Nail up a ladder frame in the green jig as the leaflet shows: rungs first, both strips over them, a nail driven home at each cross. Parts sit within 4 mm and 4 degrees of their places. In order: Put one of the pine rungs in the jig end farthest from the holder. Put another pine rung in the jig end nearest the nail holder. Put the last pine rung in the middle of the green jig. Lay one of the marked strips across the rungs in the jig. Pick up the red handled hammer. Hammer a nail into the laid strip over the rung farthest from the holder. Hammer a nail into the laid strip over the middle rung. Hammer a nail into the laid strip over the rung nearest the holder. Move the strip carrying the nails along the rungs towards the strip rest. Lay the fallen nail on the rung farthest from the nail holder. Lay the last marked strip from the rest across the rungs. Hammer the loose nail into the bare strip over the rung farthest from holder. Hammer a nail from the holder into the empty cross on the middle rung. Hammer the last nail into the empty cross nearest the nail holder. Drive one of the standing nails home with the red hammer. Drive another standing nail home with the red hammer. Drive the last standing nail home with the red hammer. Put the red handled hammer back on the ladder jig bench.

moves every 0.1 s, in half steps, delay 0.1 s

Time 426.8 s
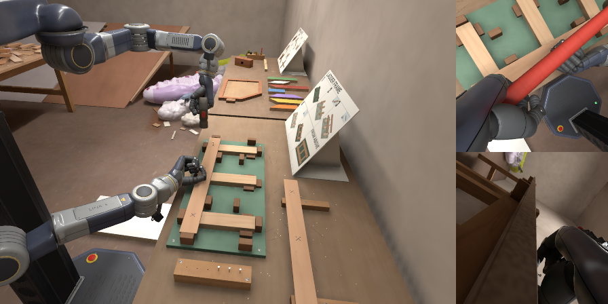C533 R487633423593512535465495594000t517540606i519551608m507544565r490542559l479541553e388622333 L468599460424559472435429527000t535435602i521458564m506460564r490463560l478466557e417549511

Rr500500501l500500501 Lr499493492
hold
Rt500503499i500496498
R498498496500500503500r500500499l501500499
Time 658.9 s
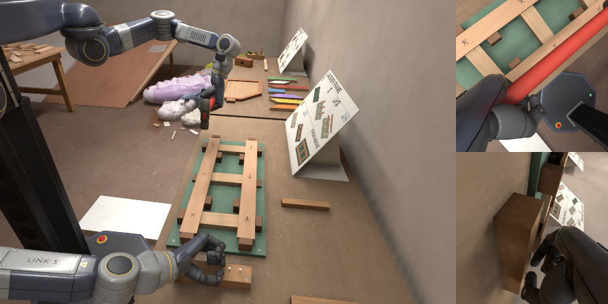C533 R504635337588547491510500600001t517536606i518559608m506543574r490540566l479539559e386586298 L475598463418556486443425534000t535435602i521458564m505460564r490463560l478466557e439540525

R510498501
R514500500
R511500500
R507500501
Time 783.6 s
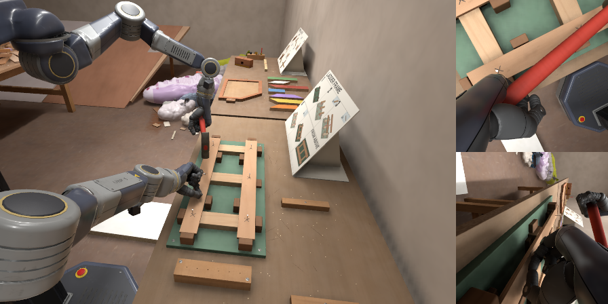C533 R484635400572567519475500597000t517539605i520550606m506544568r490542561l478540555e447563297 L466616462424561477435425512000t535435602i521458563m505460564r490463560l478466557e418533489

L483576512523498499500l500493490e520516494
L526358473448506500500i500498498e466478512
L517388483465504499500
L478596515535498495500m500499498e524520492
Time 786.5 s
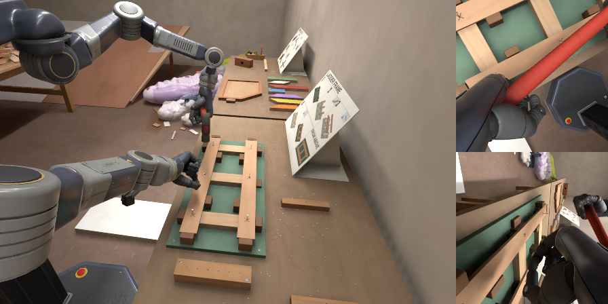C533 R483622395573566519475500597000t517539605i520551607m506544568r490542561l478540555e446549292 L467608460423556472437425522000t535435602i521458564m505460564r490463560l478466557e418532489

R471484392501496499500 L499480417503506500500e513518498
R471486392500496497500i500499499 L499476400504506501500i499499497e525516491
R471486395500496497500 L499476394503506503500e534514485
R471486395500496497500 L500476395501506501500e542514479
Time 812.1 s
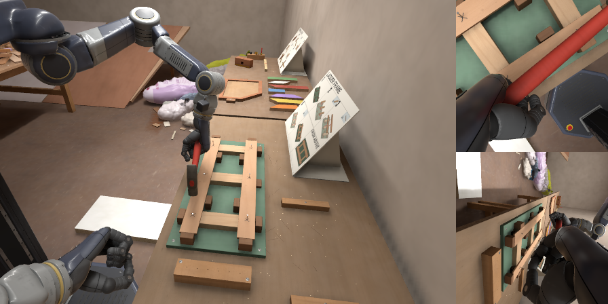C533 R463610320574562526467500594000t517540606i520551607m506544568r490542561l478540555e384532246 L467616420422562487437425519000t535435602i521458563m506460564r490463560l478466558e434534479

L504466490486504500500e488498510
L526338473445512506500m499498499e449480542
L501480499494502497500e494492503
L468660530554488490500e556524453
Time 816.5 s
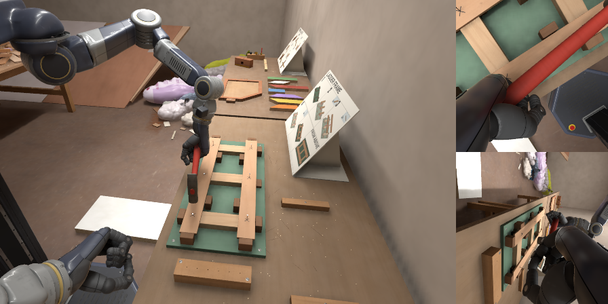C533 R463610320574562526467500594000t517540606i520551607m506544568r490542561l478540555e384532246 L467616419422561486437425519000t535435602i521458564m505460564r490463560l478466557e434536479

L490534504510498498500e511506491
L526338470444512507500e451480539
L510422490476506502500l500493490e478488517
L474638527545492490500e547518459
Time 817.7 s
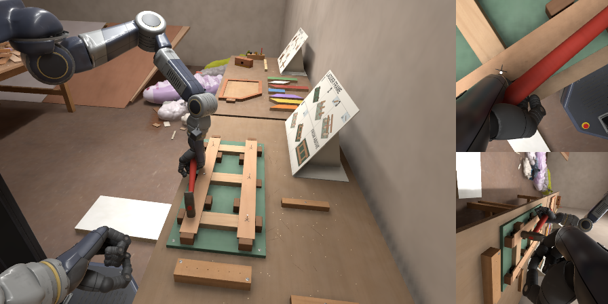C533 R463610320574562526467500594000t517540606i520551607m506544568r490542561l478540555e384532246 L464628421423564493436424508000t535435602i520458564m505460564r490463560l478466557e437537476

L470656532554488490500e553526456
L482574513523496497500e525512480
L523356470448512505500e454478536
L517388483463508504500
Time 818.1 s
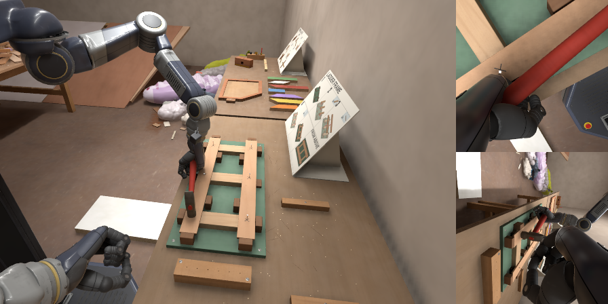C533 R463610320574562526467500594000t517540606i520551607m506544568r490542561l478540555e384532246 L464632422424565495435424504000t535435602i520458564m505459564r490463560l478466557e439537475

L481596520532494492500e535512469
L472638526545490493500i501499497e546524464
L508442486479506502500e481496517
L525344474448512505500e451478539
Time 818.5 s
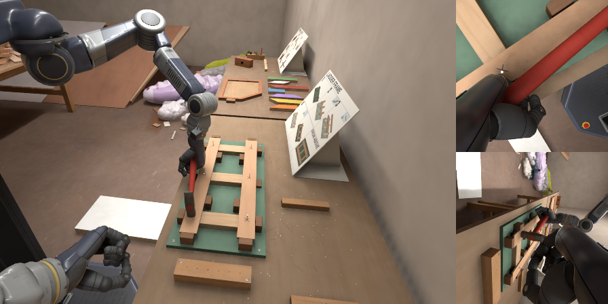C533 R462610320574562526467500594000t517540606i520551607m506544568r490542561l478540555e384532246 L463634423424565496434424502000t535435602i521459563m505460564r490463560l478466557e440537474

L497504500501500499500i500499497e504498496
L470662532554488493500e557526452
L490534504510498498500e511506491
L528336468445512506500e447480544
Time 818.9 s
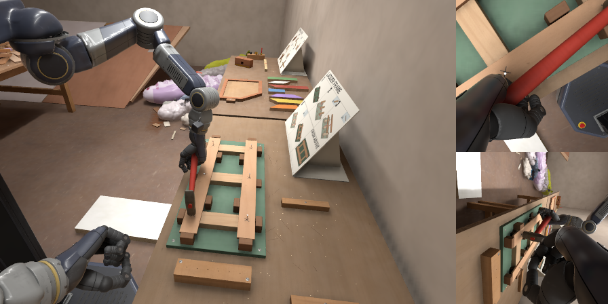C533 R462610320574562526467500594000t517540606i520551607m506544568r490542561l478540555e384532246 L463634423424565497435424501000t535435602i521458563m505460564r490463560l478466557e440537473

L510422490476506502500e476488519
L474636527545490490500e547520459
L476612519535492495500i499499497e537516469
L516394477462508505500e464484529
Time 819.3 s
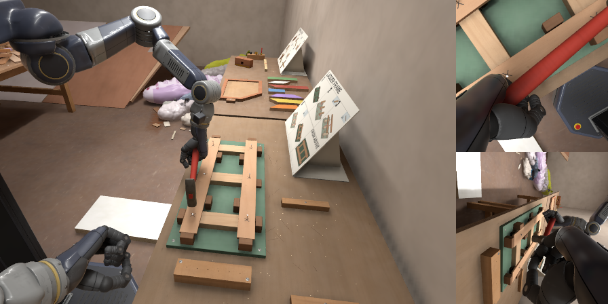C533 R462609320574562526467500594000t517540606i520551607m506544568r490542561l478540555e384532246 L464631423424565495435424503000t535435602i521458564m505460564r490463560l478466557e439536474

L529304467434516509500e447480544
L515372478455512501500
L498462496
L499496499
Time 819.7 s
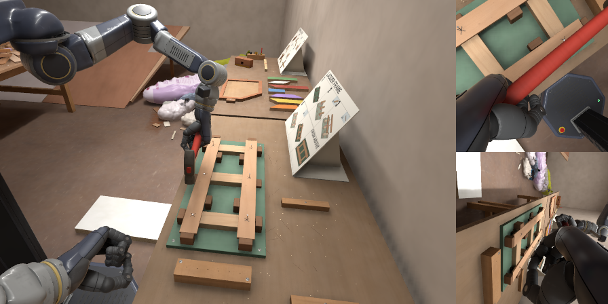C533 R463610320574562526467500594000t517540606i520551607m506544568r490542561l478540555e384532246 L467608418421559483438426528000t535435602i520458564m505460564r490463560l478466557e433533480

Li500499496
hold
hold
L493516504503498497500i501499496
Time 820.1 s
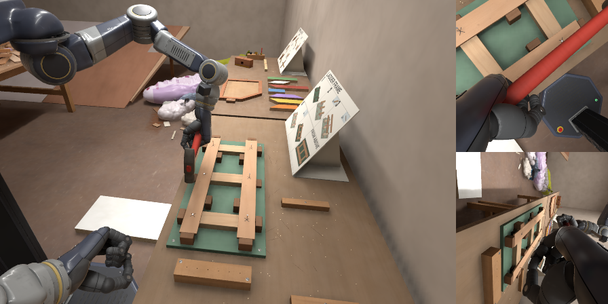C533 R463610320574562526467500594000t517540606i520551607m506544568r490542561l478540555e384532246 L468608417421558483439426528000t535435602i520458564m505460564r490463560l478466557e433533479

L479622522538490492500e528514480
L466720539572484488500e568528443
L485582516524494495500e525512480
L522356474449510504500i500499497e453482541
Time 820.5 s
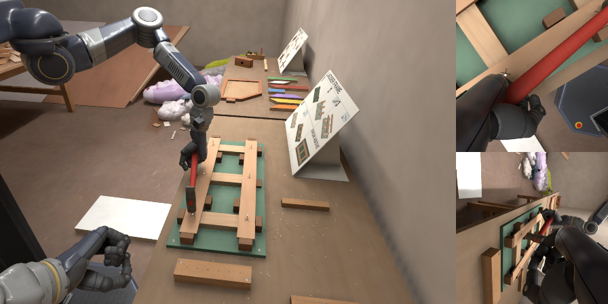C533 R462610320574562526467500594000t517540606i520551607m506544568r490542561l478540555e384532246 L464633423424564496436424502000t535435602i521458563m505460564r490463560l478466557e440536473

L515386484463508501500e464482529
L479596519531494491500e532512472
L471662530552490492500e557528452
L499510501503502497500e501500499
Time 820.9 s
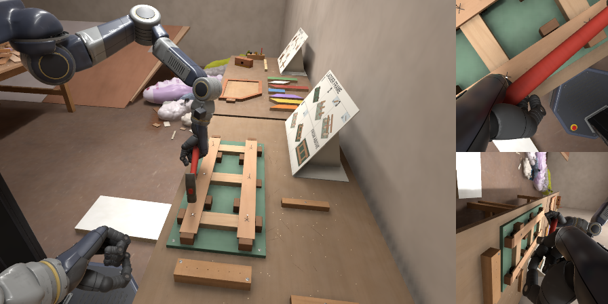C533 R462609320574562526467500594000t517540606i520551607m506544568r490542561l478540555e384532246 L464628422424564493435424507000t535435602i521458563m505460564r490463560l478466557e438535475

L519376480459508505500e454478539
L522332471445512508500e451494542
L507432490477506501500i499499497e477520525
L482588519528494494500m501500498e518526490
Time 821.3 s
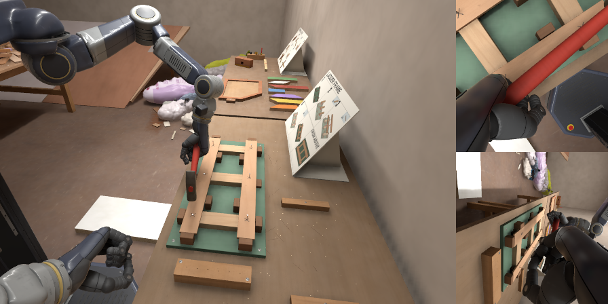C533 R463610320574562526467500594000t517540606i520551607m506544568r490542561l478540555e384532246 L467615419422560486438425522000t535435602i521458563m505459564r490463560l478466557e434534479

L470682532559486493500e557534455
L488586513527494495500i500498498e529518478
L518386478460508504500m500499498r500493493e460482533
L522342477449512507500e454476536
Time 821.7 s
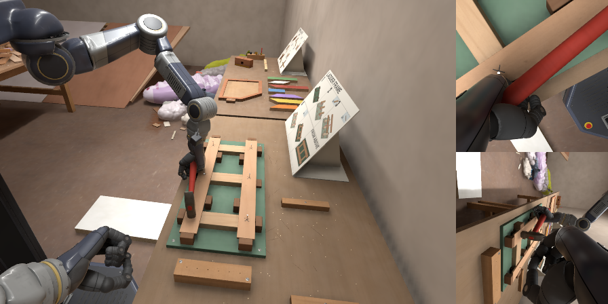C533 R463610320574562526467500594000t517540606i520551607m506544568r490542561l478540555e384532246 L463635422424565496435424502000t535435602i520458563m506460564r490464560l478466558e439539475

L492524506508498494500e508500491
L471660530552488492500m499499498e551524458
L496514502501500501500i501499497e506508497
L529334470444512507500m499498499e450478541
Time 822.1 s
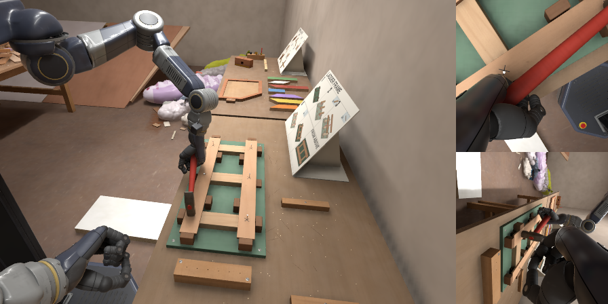C533 R462609320574562526467500594000t517540606i520551607m506544568r490542561l478540555e384532246 L463634423424565496435424502000t535435602i520458564m506460563r491463560l478466557e439539475

L507440493482504499500e482488513
L471648530549490489500r499493492l500493491e549520458
L481594517530494495500i500499497
L522372474455510504500
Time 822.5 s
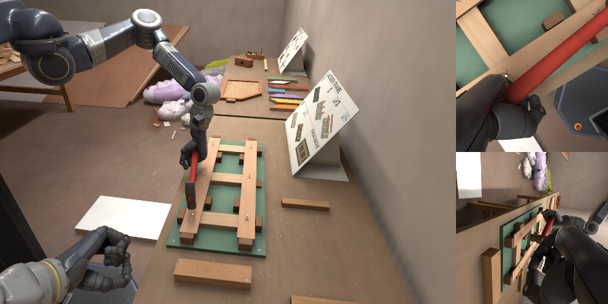C533 R462609320574562526467500594000t517540606i520551607m506544568r490542561l478540555e384532246 L463633423424565495435424503000t535435602i521458564m505460564r491463560l478466557e439538475

L519372480459510505500l500493490e461482532
L483572515525496494500e528506477
L471648528548490493500m501499498e547522462
L504466493484504502500r499493492e488496510
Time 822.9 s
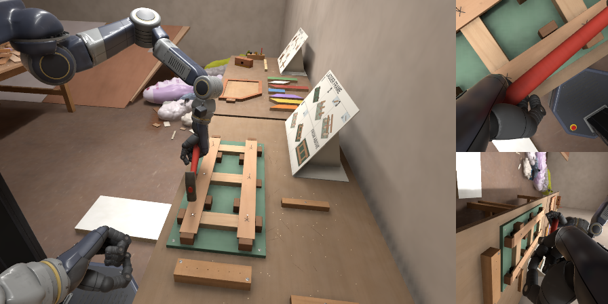C533 R462609320574562526467500594000t517540606i520551607m506544568r490542561l478540555e384532246 L465627421424564493436424508000t535435602i521458563m505459564r490463560l478466558e437537476

L530310468435514507500e444474544
L522342474446512504500m500500498
L503440491i499499497
Lr498493492
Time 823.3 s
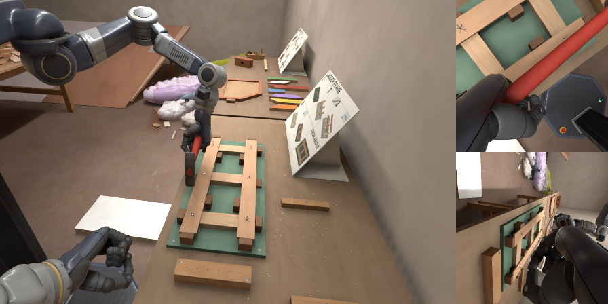C533 R463610320574562526467500594000t517540606i520551607m506544568r490542561l478540555e384532246 L467609418421559483439426528000t535435602i521458564m506459564r490463560l478466557e433535480

L501496499
Li500499496l499493491
hold
Lr499493492
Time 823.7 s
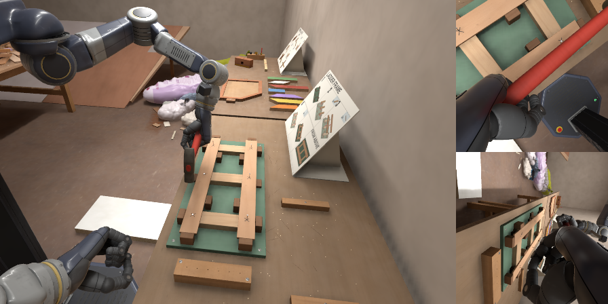C533 R463610320574562526467500594000t517540606i520551607m506544568r490542561l478540555e384532246 L468608417420558483440426529000t535435602i520458564m506460564r490463560l478466557e433535480

Lm500499497
hold
hold
Le495520509
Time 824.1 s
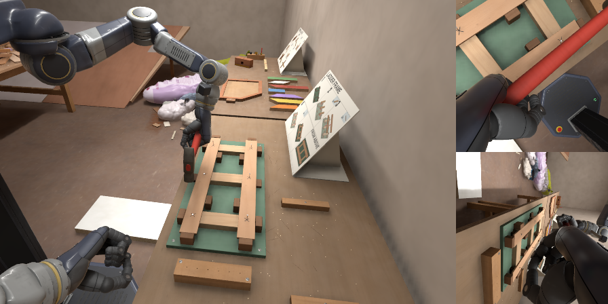C533 R463610320574562526467500594000t517540606i520551607m506544568r490542561l478540555e384532246 L467607417420558483440426529000t535435602i520458564m506460564r490463560l478466557e433535480

Lr500493492e493536513
Le493542513
hold
hold
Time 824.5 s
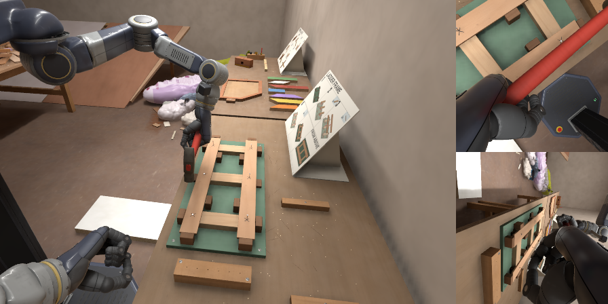C533 R463610320574562526467500594000t517540606i520551607m506544568r490542561l478540555e384532246 L467608417420558483440426529000t535435602i520458564m506460564r490463560l478466557e432540482

hold
Li501499496r499493492
Re493518496 Lm499499498
Re486528492
Re487528493
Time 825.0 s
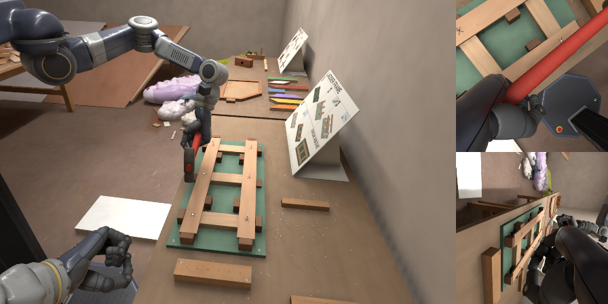C533 R463610320574562526467500594000t517540606i520551607m506544568r490542561l478540555e383533245 L467608417420558483440426529000t535435602i521458564m505460564r490463560l478466557e432541482

Lm500499498l500493490
Li500499496
hold
Li499499496
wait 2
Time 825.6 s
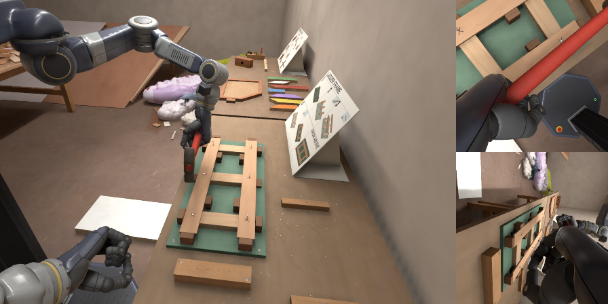C533 R463610320574562526467500594000t517540606i520551607m506544568r490542561l478540555e381537244 L467607417420558483440426529000t535435602i520458564m505460564r490463560l478466557e432541482

Ll500493491
B501501500
Lm501499498 B502502500
Lr498493492 B504503500
Li500500495 B505504500
B505505500
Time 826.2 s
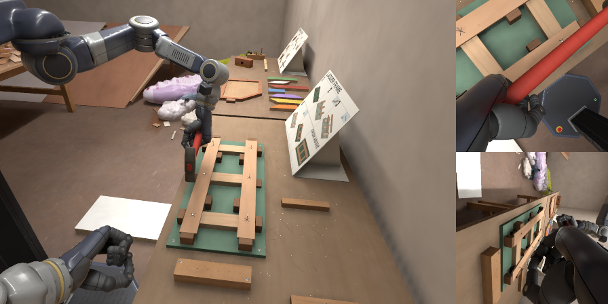C533 R464610321574562526467500594000t517540606i520551607m506544568r490542561l478540555e382537245 L468607418420558483440426529000t535435602i520458564m506460564r490463560l478466557e433541482

Lr499493492 B506506500
Lm500499498 B507506500
Li500499496l499493491 B507506500
B507507500
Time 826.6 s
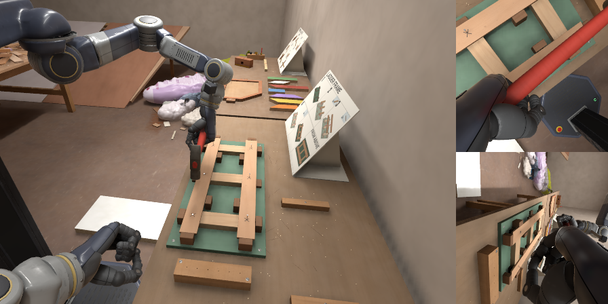C533 R467610323574562526467500594000t517540606i520551607m506544568r490542561l478540555e385537247 L471607420420558483440426529000t535435602i521458563m506460564r490463560l478466557e436541485

Lm499499498 B507507500
B507506500
Ll500493491 B507506500
Lr500493492 B507506500
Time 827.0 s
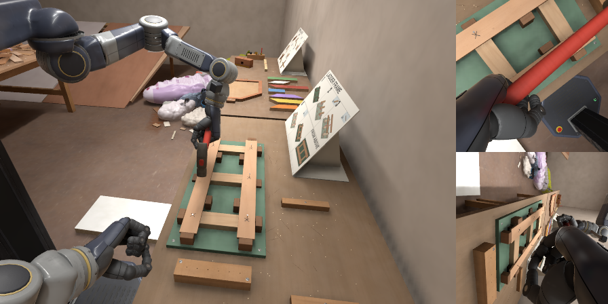C533 R470610326574562526467500594000t517540606i520551607m506544568r490542561l478540555e389537250 L475608423420558483440426529000t535435602i521458564m505460564r490463560l478466557e439541487

B506505500
B505504500
Lm500498498 B504504500
hold
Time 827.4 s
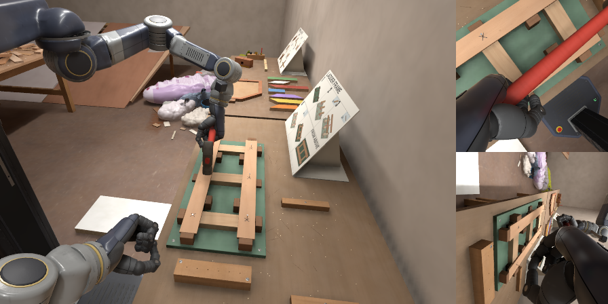C533 R473610328574562526467500594000t517540606i520551607m506544568r490542561l478540555e391537252 L478608425420558483440426529000t535435602i521458564m505460564r490463560l478466557e442541489

Lm501498498r499493492 B501502500
L497498500500500500500 B498498500
B493493500
Lm500499498 B492492500
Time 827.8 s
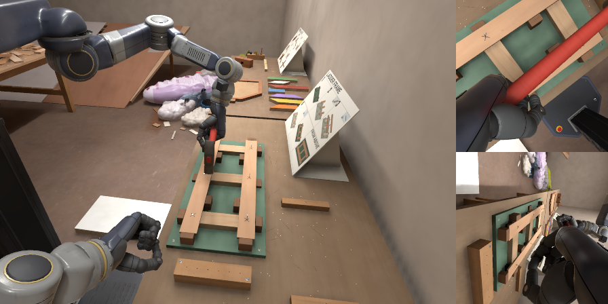C533 R473610328574562526467500594000t517540606i520551607m506544568r490542561l478540555e392537252 L478608426420558483440425528000t535435602i521458564m506459564r490463560l478466557e443540489

hold
hold
hold
Rt500501499
